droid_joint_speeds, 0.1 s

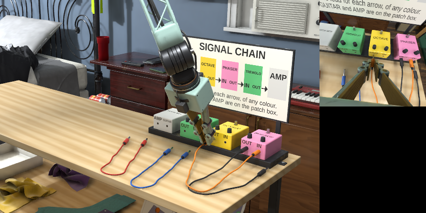R joints -38 48 109 -96 -24 49, 610 629 72, 0 51 -86, 100 0 0, 12. Torso joints 155. Camera 1455 -648 640, -61 74 -29, 77 64 1

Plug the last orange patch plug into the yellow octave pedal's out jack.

[-0.05, 0.02, -0.07, -0.01, 0.00, 0.06, 1.00, 0.000]
